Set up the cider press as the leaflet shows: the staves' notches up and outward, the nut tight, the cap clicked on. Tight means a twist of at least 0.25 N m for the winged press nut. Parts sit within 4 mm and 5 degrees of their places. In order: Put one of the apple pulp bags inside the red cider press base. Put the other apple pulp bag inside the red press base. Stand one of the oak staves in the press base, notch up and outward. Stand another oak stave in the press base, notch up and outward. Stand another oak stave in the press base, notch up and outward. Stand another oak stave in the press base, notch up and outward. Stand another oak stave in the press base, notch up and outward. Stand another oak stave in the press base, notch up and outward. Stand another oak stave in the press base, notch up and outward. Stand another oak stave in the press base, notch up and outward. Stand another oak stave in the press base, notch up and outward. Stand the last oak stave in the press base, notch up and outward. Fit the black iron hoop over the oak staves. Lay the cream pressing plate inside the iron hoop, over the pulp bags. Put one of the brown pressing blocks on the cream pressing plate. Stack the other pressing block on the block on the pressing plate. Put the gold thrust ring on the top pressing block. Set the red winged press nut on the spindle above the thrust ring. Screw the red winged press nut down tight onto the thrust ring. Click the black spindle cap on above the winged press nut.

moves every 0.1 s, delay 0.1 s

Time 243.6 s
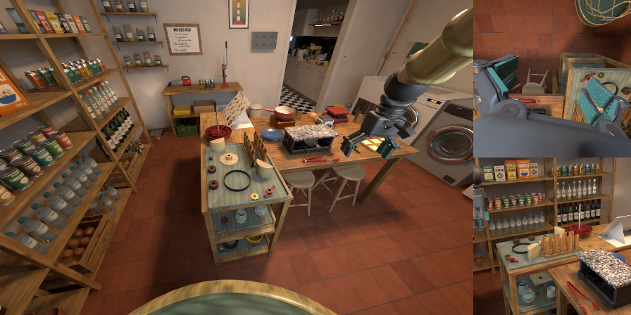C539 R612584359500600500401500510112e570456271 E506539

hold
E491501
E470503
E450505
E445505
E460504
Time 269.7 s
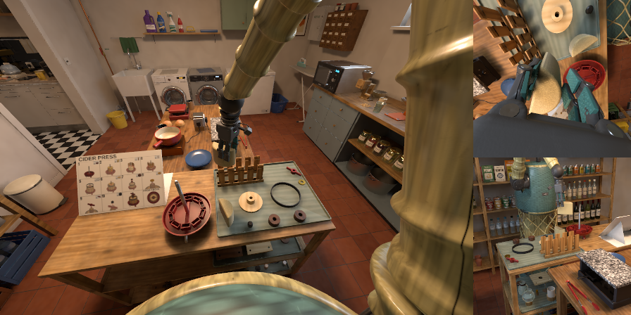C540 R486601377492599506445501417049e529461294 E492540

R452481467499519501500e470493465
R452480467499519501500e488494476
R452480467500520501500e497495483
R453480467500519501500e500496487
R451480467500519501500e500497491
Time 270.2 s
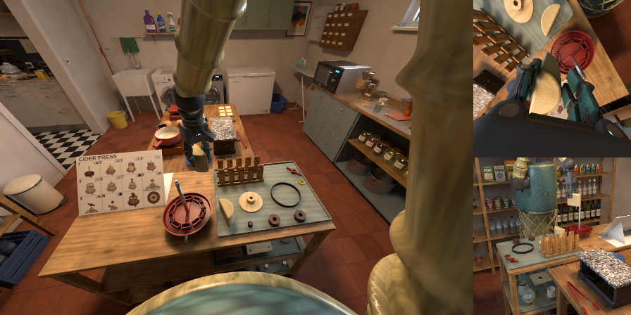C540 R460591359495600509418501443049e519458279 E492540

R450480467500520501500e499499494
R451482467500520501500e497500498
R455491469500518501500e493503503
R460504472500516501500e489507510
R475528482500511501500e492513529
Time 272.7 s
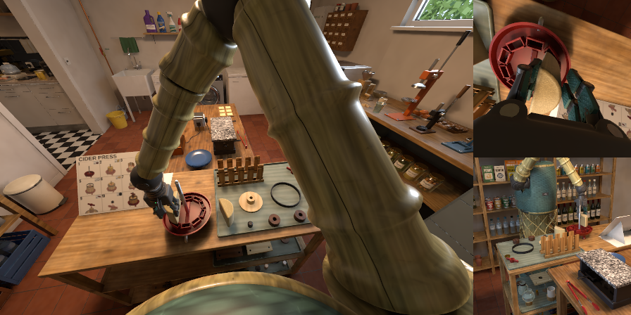C540 R432645337499599510401500485049e503490322 E492540

R503499502
R504499503
R504499503501500499500
R504499503
R504500503500500499500
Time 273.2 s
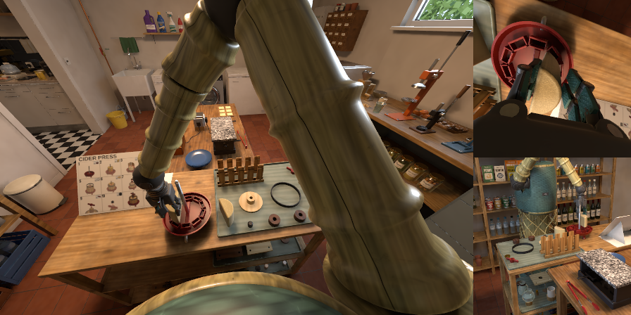C540 R433645339499599511401501485049e503490323 E492540

R505500504
R505499504
R503500503
R502501502501499499500
R502503501
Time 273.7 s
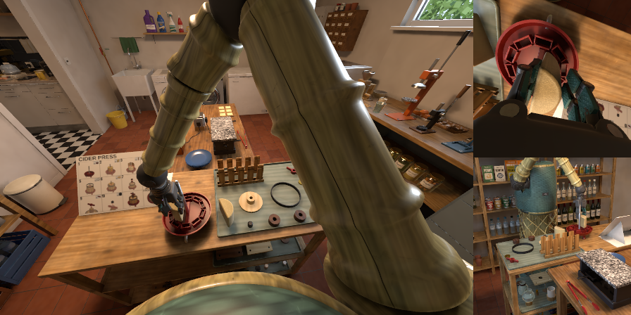C540 R435646341500599510401501485049e504491324 E492540

R501504500
R500504500
R500504500
R500504500
R500505500
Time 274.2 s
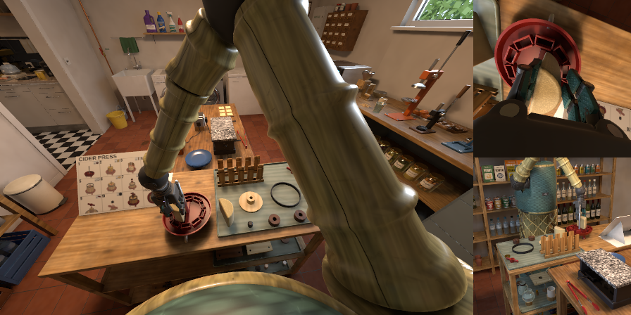C540 R436648341501599510401502484049e502492324 E492540

R500504500
R500504500
R500504500e499504504
R499504500e499505504
R499504500e499504503
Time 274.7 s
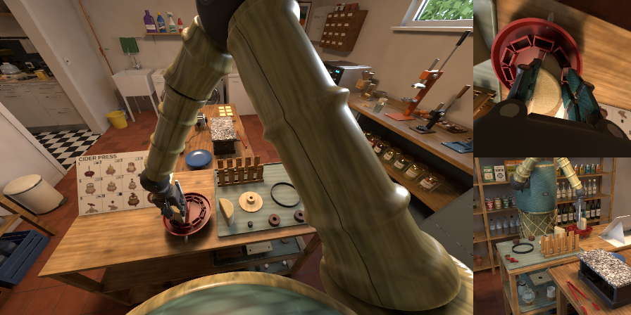C540 R436652341501599510401502484049e501494326 E492540

R500504500500500500514e501504505
R500502500500500500506
hold
hold
hold
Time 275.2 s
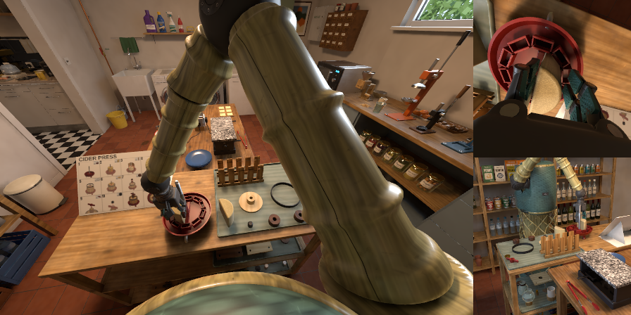C540 R436653341501599510401502485055e501495327 E492540

hold
hold
hold
R501500500
hold
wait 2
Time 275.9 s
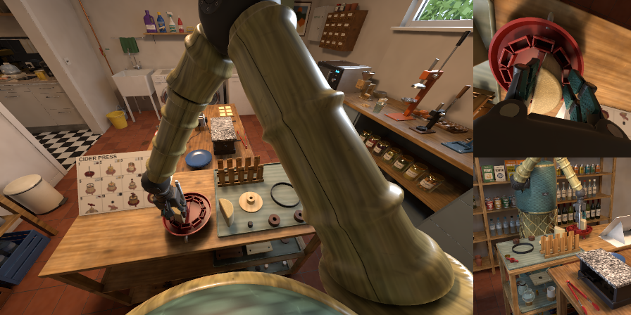C540 R436653341501599510401502484055e501495327 E492540

R500493500
R500484500
R501473495500499501500
R503466490500497500500e525481494
R512468487500495500500
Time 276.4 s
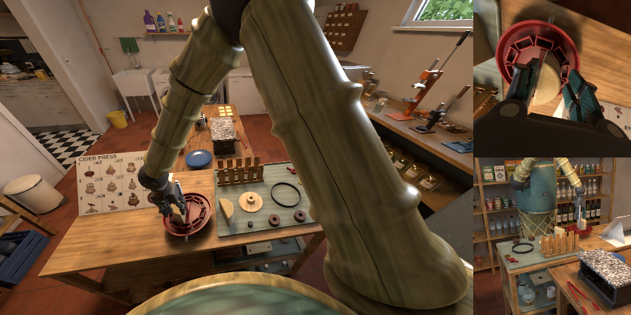C540 R436642339500599511402502483055e508489324 E492540

R522477489500494500500
R538492497499493500500
R552507504499493500511e535493507
R560515509500493500500e534496509
R562516510500492500500
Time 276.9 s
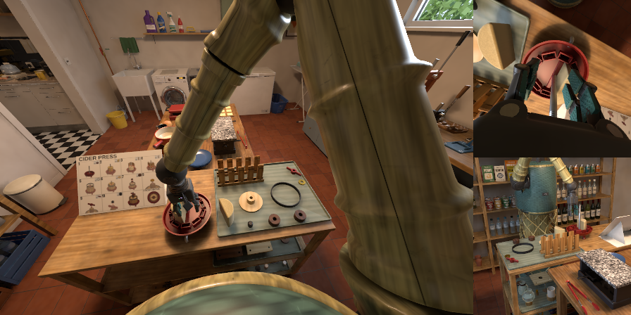C540 R459640338498599510405501470065e526482324 E492540

R562515508500492500500
R561515508500493500500e529497504
R554514508500494500500e526499505
R543513507500495500500e515500503
R525514503500497499500
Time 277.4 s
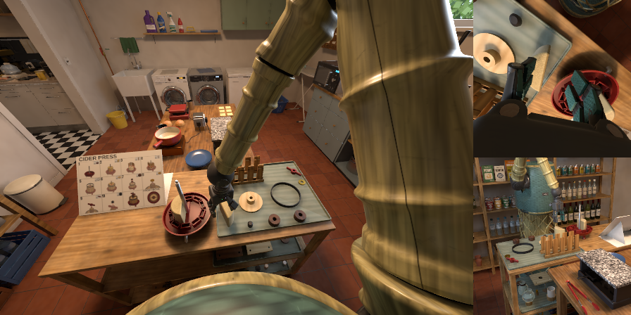C540 R489648343495599509409499458066e539480327 E492540

R509516501
R501512500
R500506500
hold
R500501500
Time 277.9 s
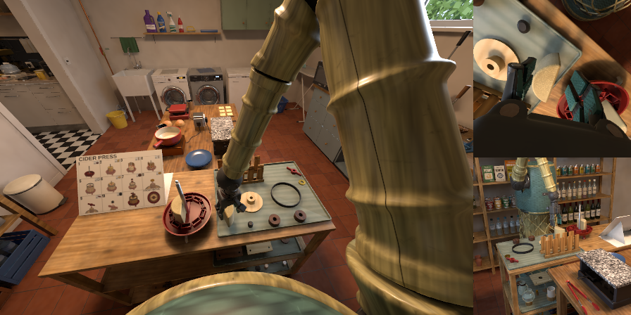C540 R492653343495599509410500457066e533482327 E492540

R499501500
R499502500
hold
hold
hold
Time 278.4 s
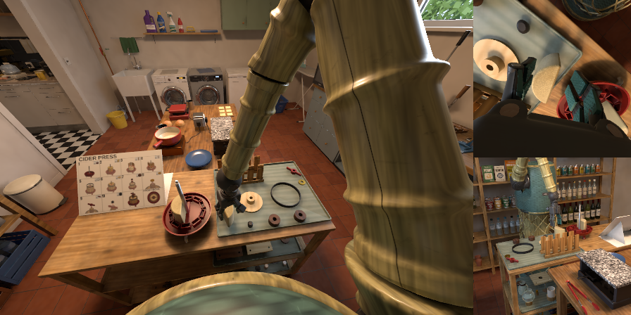C540 R492654343496599510410500457066e531482327 E492540

hold
R502505502500499500500
R504512504e488507504
R505517504e479510504
R504519503e480512506
R502517501e492514511
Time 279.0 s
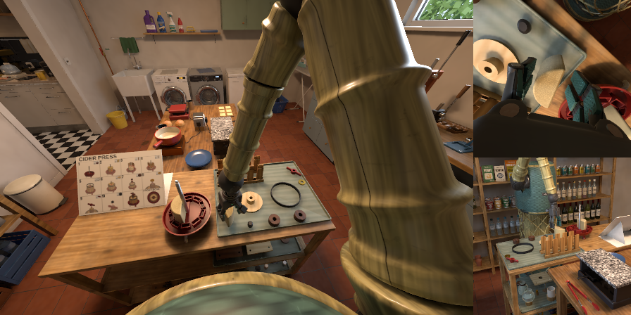C540 R494659345495599509410500456066e525487329 E492540

R501513500e502513513
R500507501e504507509
Re502503503
hold
R499499499500499500460
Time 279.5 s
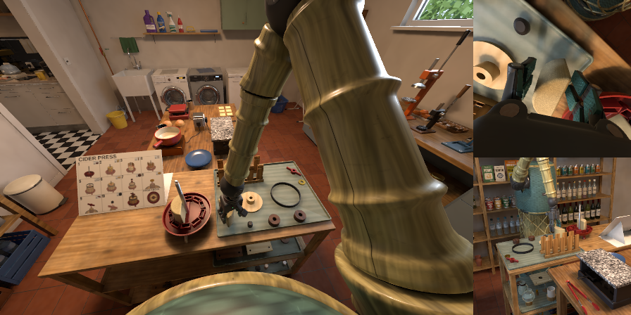C540 R494664345495599510410500456066e525490333 E492540

R500500499500499500460
R500500500500500500460
R500500500500501500460
R500500500500500500490
R500500500500500500490
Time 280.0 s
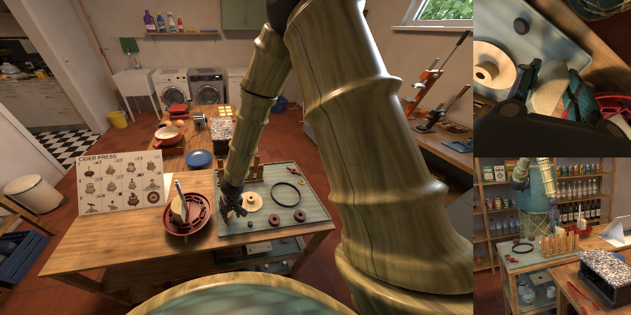C540 R494664345495599509410500456048e526490333 E492540

R500500500500500500490
hold
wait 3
R500492500e510495499
R500483500e524490498
R500469500500502500500e538482492
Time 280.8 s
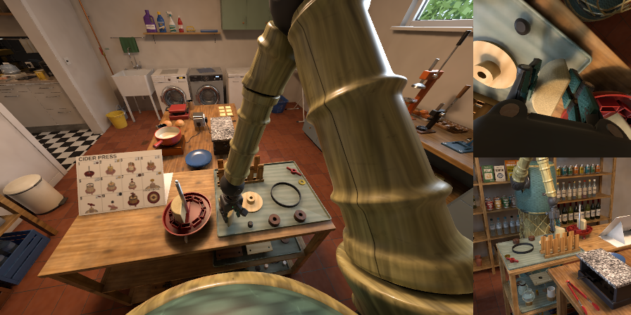C540 R494661345496599509410500456048e531488333 E492540

R497458500500505500500e546479487
R483460499501508501500e533483488
R466468498501510501500e510490491
R449476498500511500500e485497493
R439483497500511500500e471502496
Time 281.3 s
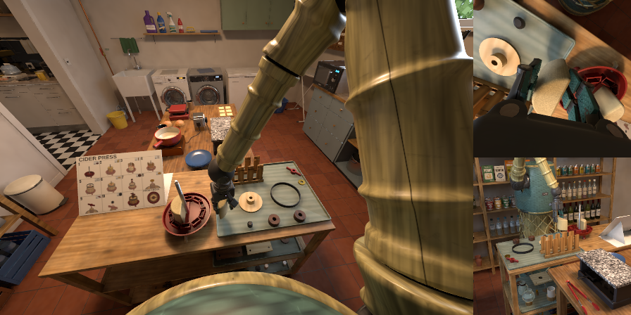C540 R481643344498600510404501471048e540481328 E492540

R439487496500511501500
R447490496500509501500
R461500497501506501500e470506498
R474509498e473508500
R487510499e482506500
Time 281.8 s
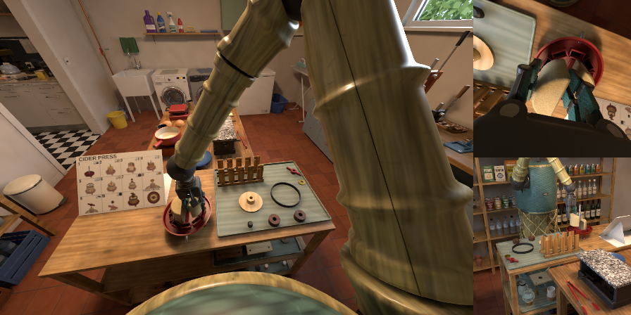C540 R456642342499600510401501484048e523485327 E492540

R496505499500500501500e492502499
R500501499e497500498
R501500500e498499498
Re498499498
R500500500501500500500
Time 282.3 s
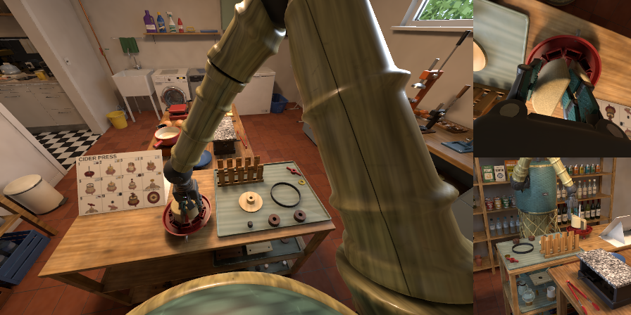C540 R454644342499600509401500484048e521486327 E492540

hold
R501499500
hold
hold
hold
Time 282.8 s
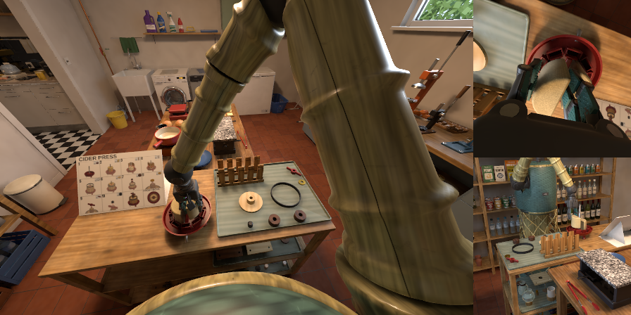C540 R455644342499600510401500484048e520486327 E492540

R498499500
R497500501
R497501501
R497502501
R497503501
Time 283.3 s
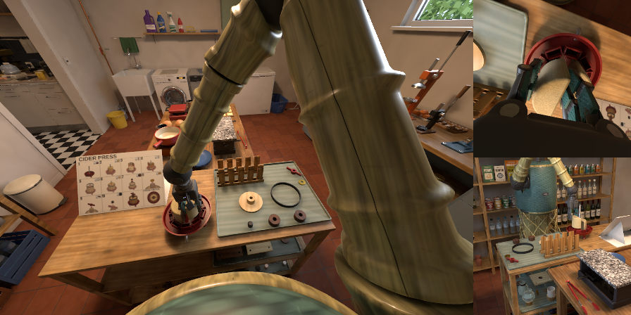C540 R453645343499600510401500484048e519487327 E492540

R497503501
R498504501
R499504500
R500504499e497503501
R500503499e498503502
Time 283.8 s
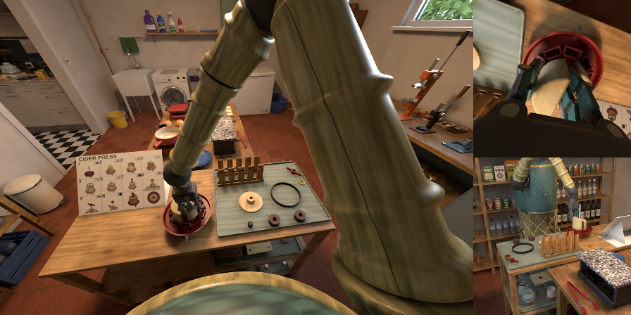C540 R453648343499599510401500484048e517489328 E492540

R500504500e496502500
R500504500e494501498
R500504500
R500503500
R500504500
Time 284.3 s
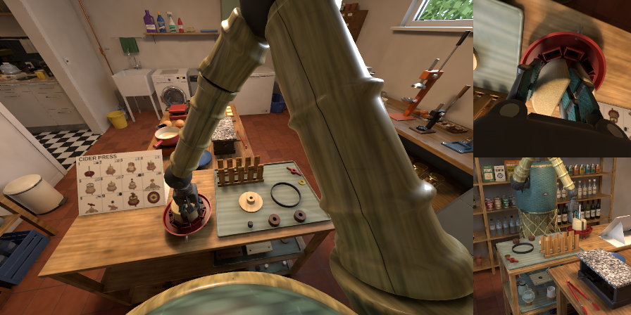C540 R453651343499600510401500484048e515490329 E492540

R500504500
R500503500
R500503500500500500515
R500502499500500500506
hold
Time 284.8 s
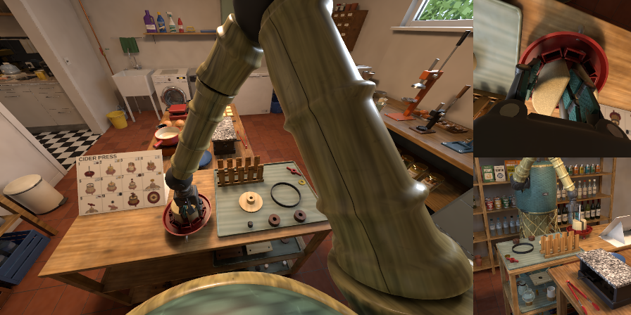C540 R452653343499600510401500484057e513491329 E492540

hold
hold
hold
R500493500
R500484499500501500500
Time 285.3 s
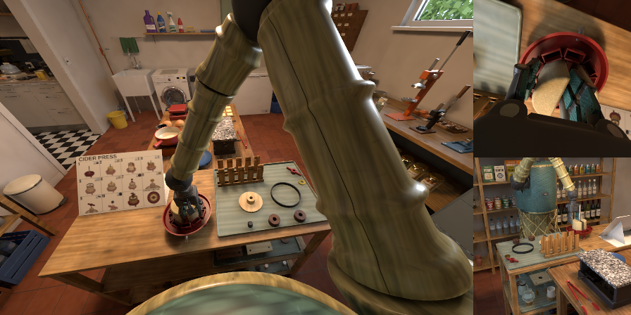C540 R453652343499600510401500484055e513491329 E492540

R501473495500505500500
R503467491500510500500e520479487
R510466490499518500500
R519471493498525500500
R529483508497529501500
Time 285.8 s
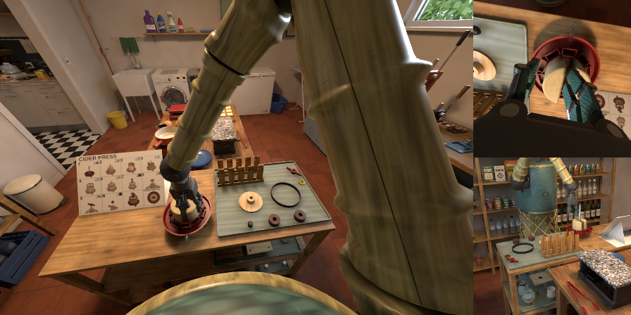C540 R457636339501600509401500511055e523479320 E492540

R534495526497530501472e525496503
R528501543498530500500e521506513
R517502551498528500500
R511501554498528501500
R510501554499528501500e507514518
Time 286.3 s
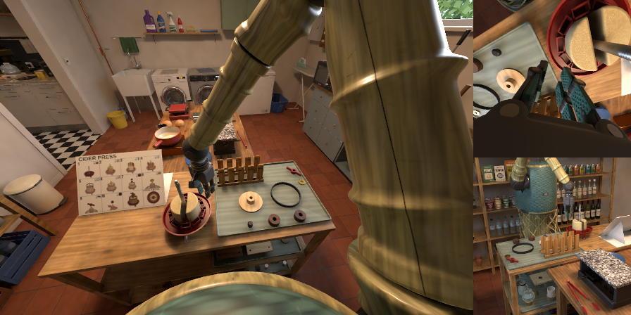C540 R470634361502600503421500562027e534481327 E492540

R510501555499529501500e505515517
R510502555499529501500e503515516
R510502554500528501500e502516516
R509501553501527501500e501515515
R508501546501524501500
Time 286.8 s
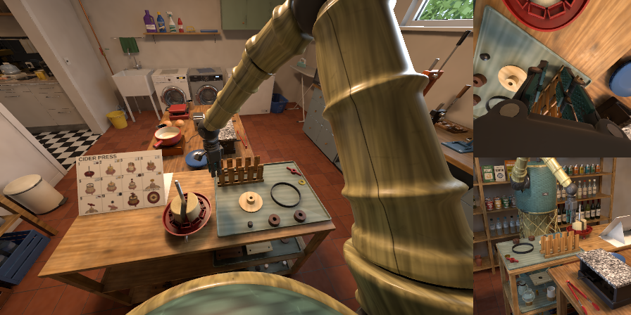C540 R475635391501600500465500594027e537491337 E492540

R507502538500520501500
R504508524501512501500
R500515511501505501500
R499512503501502500500
R499505500
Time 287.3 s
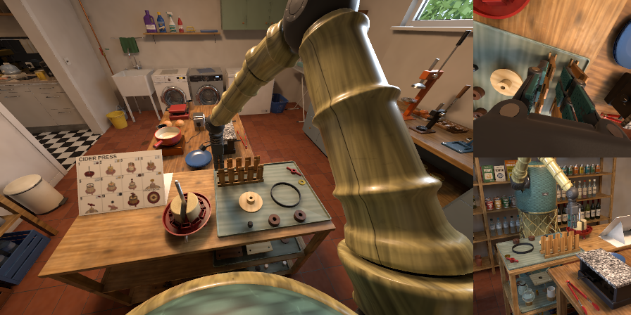C540 R477640403500600500485500599027e535497341 E492540

R500502498
R500502499
hold
R500501500
hold
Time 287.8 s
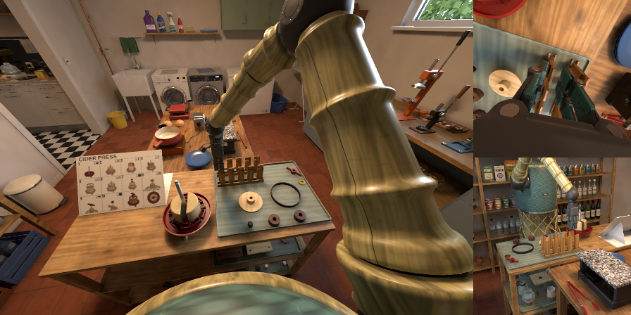C540 R477641403500600500485500599027e534497341 E492540

hold
hold
hold
R502505501
R504511501
R506516502e504510508
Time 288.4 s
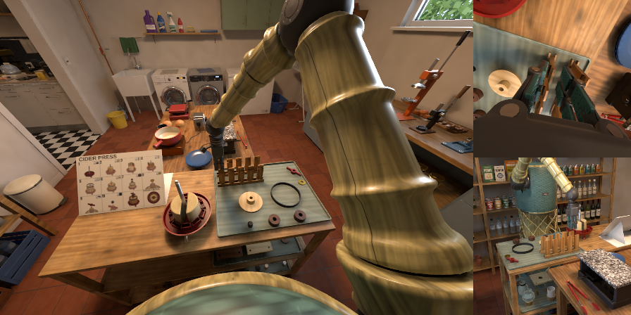C540 R478643403500600500485500599027e534499342 E492540

R507519502499499500500e504512510
R504517501e500511508
R500513500e497507504
R500506499501500500500e498503501
hold
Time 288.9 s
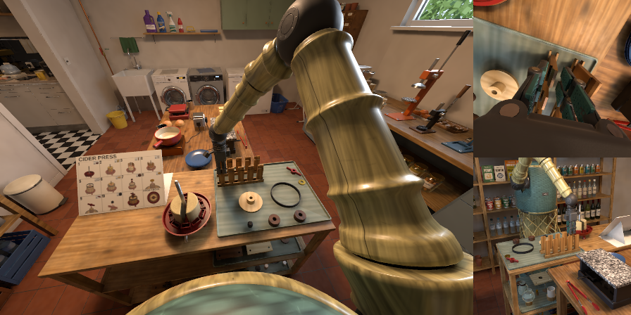C540 R480651404500600499484501599027e534503346 E492540

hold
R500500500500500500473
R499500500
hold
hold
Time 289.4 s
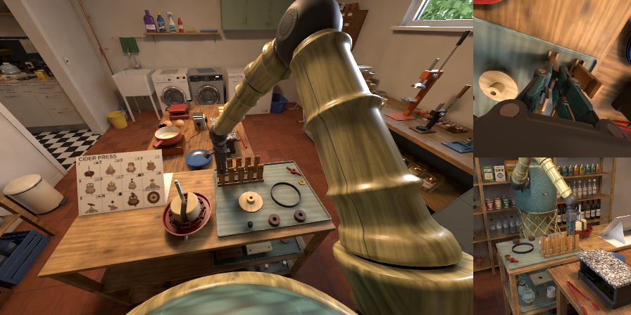C540 R480651404500600500484500599008e534503346 E492540

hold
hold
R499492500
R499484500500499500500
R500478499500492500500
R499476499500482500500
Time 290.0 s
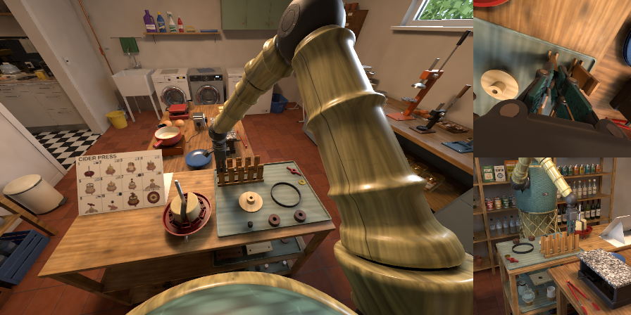C540 R480647404500600500482500598009e536500344 E492540

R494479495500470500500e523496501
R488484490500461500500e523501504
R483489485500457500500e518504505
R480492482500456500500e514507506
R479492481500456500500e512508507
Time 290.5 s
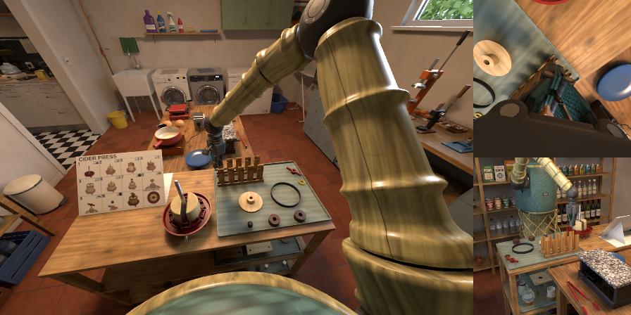C540 R474638399500600500425500567000e546500345 E492540

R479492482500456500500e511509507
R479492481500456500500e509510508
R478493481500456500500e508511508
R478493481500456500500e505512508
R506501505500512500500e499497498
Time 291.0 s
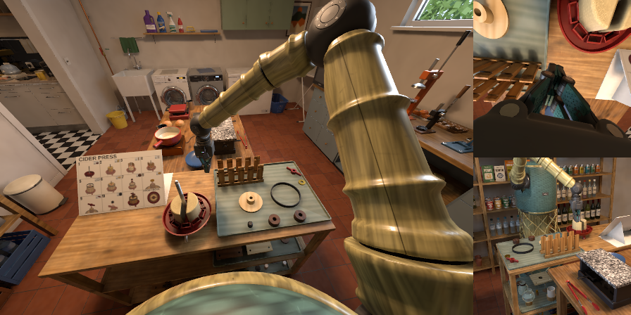C540 R462633388500600500401500488000e551505349 E492540

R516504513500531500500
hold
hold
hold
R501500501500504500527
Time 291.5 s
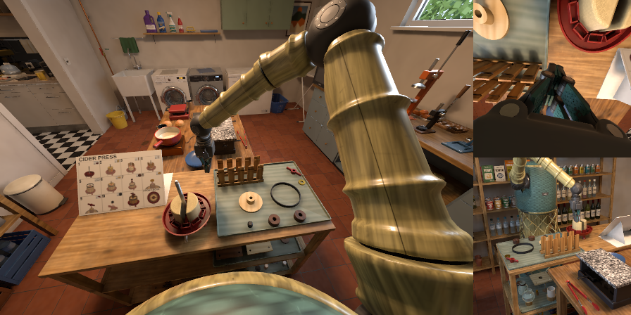C540 R465634390500600500400500506000e550503348 E492540

R503501503500510500500
R506503506500518500500
R509504509500525500500e494495496
R511504510500530500500e494495496
R513504510500531500500
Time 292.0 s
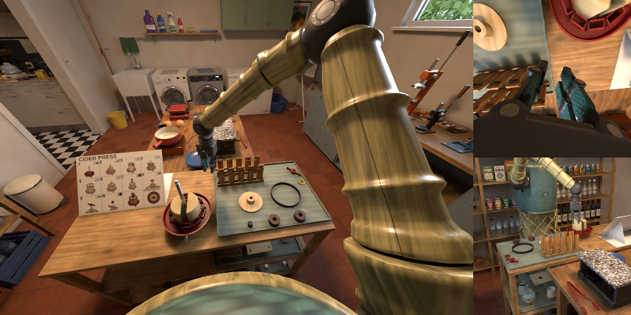C540 R468636394500600500407500537027e547501346 E492540

R512504510500531500500
R511505510500531500500
R511505510500531500500e490496496
R512504511500531500500e491497496
R512504511500531500500e489496496
